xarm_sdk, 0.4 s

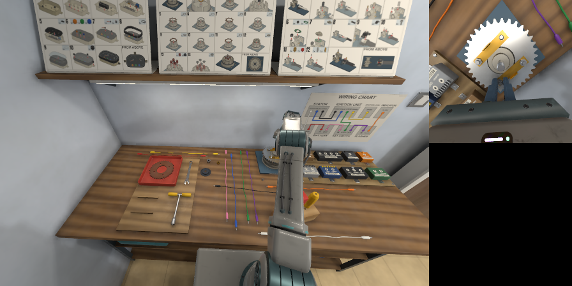R 723 -227 100, -1 0 -100, 63 77 -1, 12. Base. Head 2 41. Camera 8 153 761, 75 3 -66, 4 -100 0
arm.set_servo_cartesian([723.5, -226.8, 100.1, -179.7, -0.2, 140.8])
arm.set_gripper_position(93)
base.move(0.0, 0.0, 0.0)
head.move(2.3, 41.2)

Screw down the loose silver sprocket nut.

arm.set_servo_cartesian([723.7, -227.7, 99.9, -179.6, 0.3, 91.7])
arm.set_gripper_position(1)
